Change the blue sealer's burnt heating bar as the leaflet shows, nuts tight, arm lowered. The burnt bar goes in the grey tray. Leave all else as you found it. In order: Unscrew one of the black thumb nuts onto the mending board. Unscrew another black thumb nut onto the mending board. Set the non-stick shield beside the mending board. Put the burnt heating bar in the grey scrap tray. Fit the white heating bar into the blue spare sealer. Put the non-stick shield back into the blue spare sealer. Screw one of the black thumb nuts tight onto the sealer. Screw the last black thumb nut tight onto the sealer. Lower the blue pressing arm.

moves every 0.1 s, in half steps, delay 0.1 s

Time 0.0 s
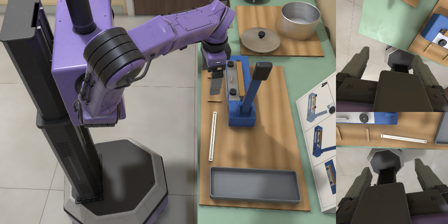C551 R522687428500600500516500401094e468608368 L536693529500600500516500401094e457608522

hold
R500496500 L500496500
R500486500e500486500 L500486500e500486500
R500470500e500470500 L500470500e500470500
R500454500e500454500 L500454500e500454500
R498440499e498446499 L498440499e498446499
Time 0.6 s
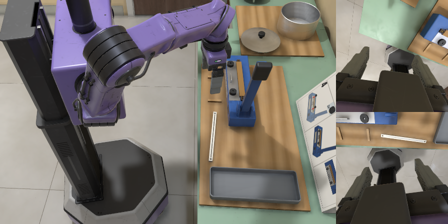C551 R522685428500600500516500401094e468607368 L536691529500600500516500401094e457607522

R498434499e496442501 L498434499e496442499
R500434500e496442501 L500434500e496442499
R500442500e500444500 L500440500e500444500
R500442500e500444500 L500442500e500444500
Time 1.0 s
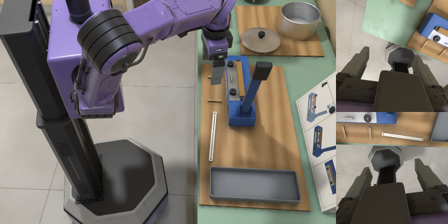C551 R522675428500600500516500401094e467598368 L536681529500600500516500401094e457598521

R500444500e500444500 L500444500e500444500
R500444500e500444500 L500444500e500444500
R500444500e500444500 L500444500e500444500
R500444500e500444500 L500444500e500444500
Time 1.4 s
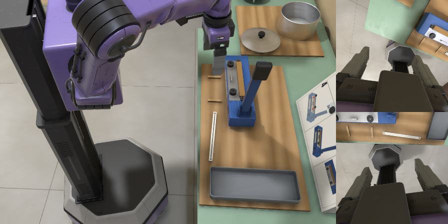C551 R522665428500600500516500401094e467589368 L536671529500600500516500401094e457589521

R500444500e500444500 L500446500e500444500
R500446500e500444500 L500446500e500444500
R500450500e502444501 L500452500e502446501
R500462500e506450500 L500462500e504450501
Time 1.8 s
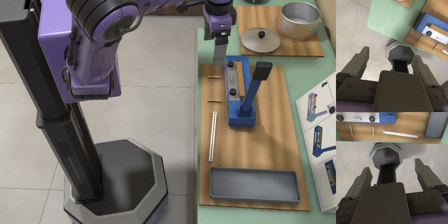C551 R522656428500600500516500401094e467580368 L536662529500600500516500401094e457580521

L500478500
hold
hold
hold
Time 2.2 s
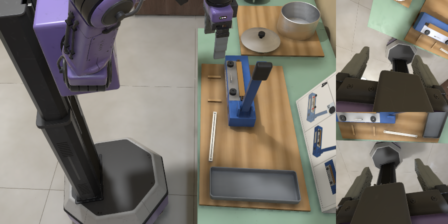C551 R522652428500600500516500401094e468573368 L536658529500600500516500401094e457574522

hold
hold
B499500495
B497500486
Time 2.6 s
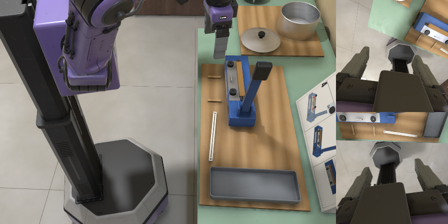C551 R522652428500600500516500401094e468573368 L536658529500600500516500401094e457574522

B494500475
B491500466
L498498495 B489500457
R497498497 B488501448
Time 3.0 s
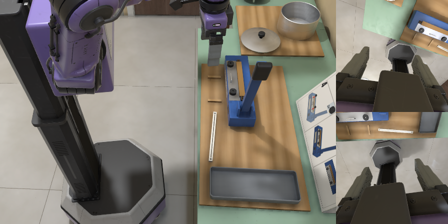C551 R517652420500600500508500400094e461573365 L539658519500600500509500400094e459574519

B486501440
R499500497 L501500498 B484501434
B482501429
R496498499 B481501424
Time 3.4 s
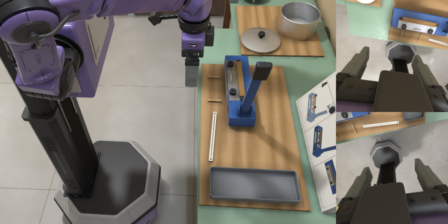C551 R504652402500600500490500400094e440573358 L543658495500600500491500400094e465574510

L498498499 B481501420
L498498499 B480502417
B480502416
B480502418
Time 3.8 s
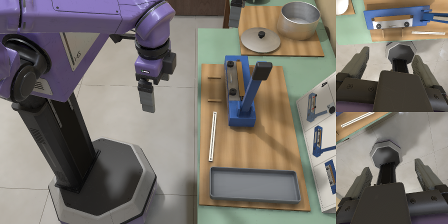C551 R481652382500600500467500406094e409573355 L542658463500600500467500406094e469574497

B480502421
B481502423
B482501427
B483501432
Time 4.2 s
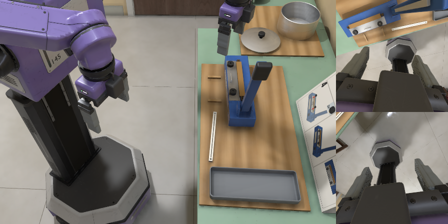C551 R455652369500600500446500416094e379573360 L533658434500600500446500416094e471574483

B485501438
B487501444
L502500501 B489501453
R502500501 B491501462
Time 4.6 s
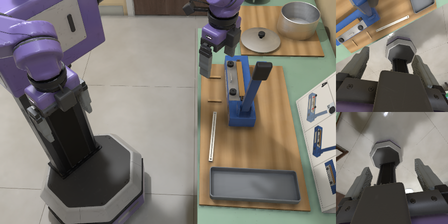C551 R434652363500600500432500427094e356573368 L522658413500600500432500427094e469574472

L503500503 B493501472
R504500501 B495501481
hold
R504500501 L503500503
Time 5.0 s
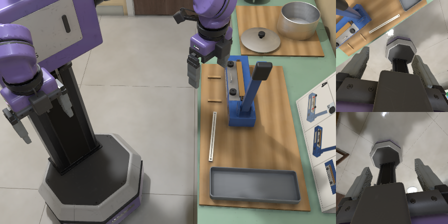C551 R425652362500600500426500432094e346573374 L517657405500600500427500432094e468574467

hold
hold
hold
hold
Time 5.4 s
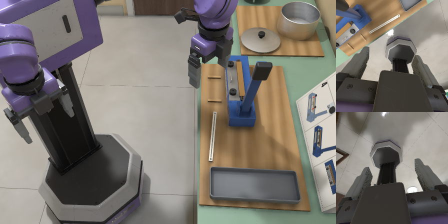C551 R426652362500600500426500432094e346573374 L517658406500600500427500432094e468573467

L499488502500510500500
L504478506500526500460
L511466517500554500460
L518464527500580500460
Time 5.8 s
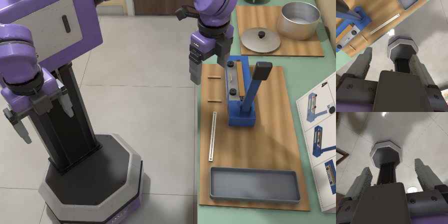C551 R426652362500600500426500432094e346573374 L517656406500600500422500438067e468573468

L528482543500608500482
L535508552500624500500
L539538558500634500500
L540556556500636500500
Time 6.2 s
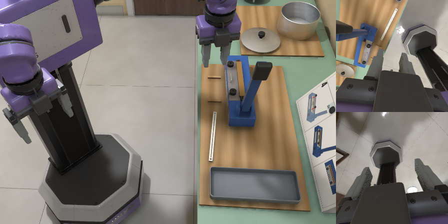C551 R425652362500600500426500432094e346573374 L521653412500600500401500483036e475574478

L538570555500638500500
L536578555500636500500e584562575
L534586554500636500500e582572575
L534590554500634500500e577580573
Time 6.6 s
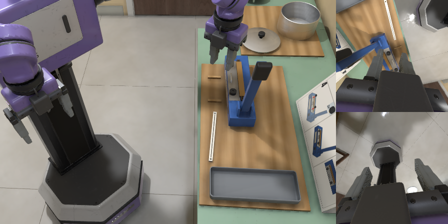C551 R426652362500600500426500432094e346573374 L528665422499600500423500563036e488581490

L536596555499634497500
L538602557499632497500
L539608558498626499500
L540616562500616500500
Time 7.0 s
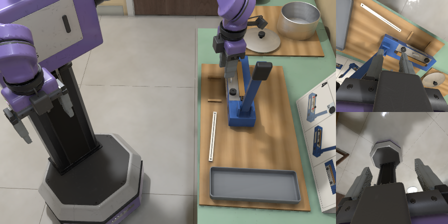C551 R426652362500600500426500432094e346573374 L534680431500600500487500599036e500595502

L543626565500582500500
L546634571501546498500e529582539
L546632571e523574531
L541622565e518564523
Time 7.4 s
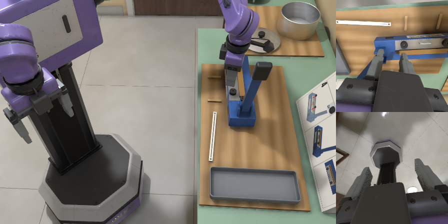C551 R426652362500600500426500432094e346573374 L541701441499600500530500595036e507609509

L533594551
L525566538
L514536522
hold
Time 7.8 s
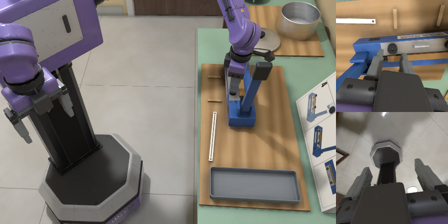C551 R426652362500600500426500432094e346573374 L546716449500600500531500595036e510618512

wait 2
L500500500
hold
L498498499
L496494501
L491490501
